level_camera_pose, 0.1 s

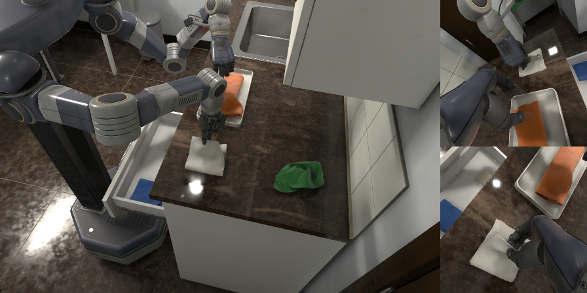R -23 784 642, -12 86 -51, 19 52 83, 0, tips 15 41 123, 23 56 125, 6 55 124, -10 43 56, -22 42 51. L 13 698 854, 1 100 -9, -14 9 99, 34, tips 15 -22 124, 24 -71 125, 7 -71 125, -10 -40 66, -21 -39 59. Base. Camera 1761, 3 79 62, 100 -3 0
R494696411488586449519552583000t500500500i500500500m500500500r500500500l500500500 L503674463501600491486509599034t500500500i500500500m500500500r500500500l500500500 B500500500

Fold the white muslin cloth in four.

R495699414487581442518559579000t501512495i499493498m500495497
